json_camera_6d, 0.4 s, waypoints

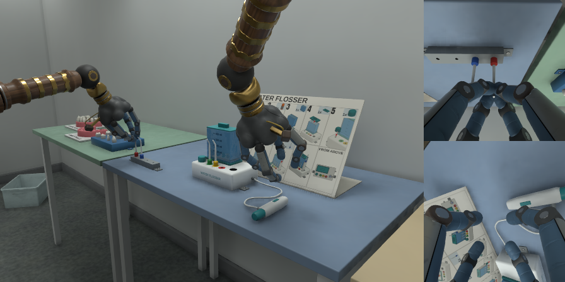R 175 62 831, 44 75 49, -85 18 49, 60, tips 0 -40 179, 40 0 179, 0 40 179, -40 0 178. L -307 -18 1236, 41 71 57, -91 37 19, 0, tips 0 9 179, 10 0 179, 0 -10 179, -9 0 179. Base. Camera 365, -1 -97 -23
{"right": {"position": [0.175, 0.062, 0.831], "rotation": [-0.280, 0.636, -0.719, -0.854, 0.176, 0.489], "gripper": 0.060, "thumb": [0.000, -0.040, 0.179], "index": [0.040, 0.000, 0.179], "middle": [0.000, 0.040, 0.179], "ring": [-0.040, 0.000, 0.178]}, "left": {"position": [-0.307, -0.018, 1.236], "rotation": [0.074, 0.598, -0.798, -0.909, 0.370, 0.192], "gripper": 0.000, "thumb": [0.000, 0.009, 0.179], "index": [0.010, 0.000, 0.179], "middle": [0.000, -0.010, 0.179], "ring": [-0.009, 0.000, 0.179]}, "base": [0.000, 0.000, 0.000]}

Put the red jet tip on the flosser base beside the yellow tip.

{"right": {"position": [0.175, 0.062, 0.831], "rotation": [-0.280, 0.636, -0.719, -0.854, 0.176, 0.489], "gripper": 0.060, "thumb": [0.000, -0.040, 0.178], "index": [0.040, 0.000, 0.179], "middle": [0.000, 0.039, 0.179], "ring": [-0.040, 0.000, 0.178]}, "left": {"position": [-0.307, -0.022, 1.235], "rotation": [0.075, 0.598, -0.798, -0.909, 0.370, 0.192], "gripper": 0.000, "thumb": [0.000, 0.001, 0.174], "index": [-0.001, 0.000, 0.173], "middle": [0.000, 0.002, 0.172], "ring": [0.002, 0.000, 0.173]}, "base": [0.000, 0.000, 0.000]}
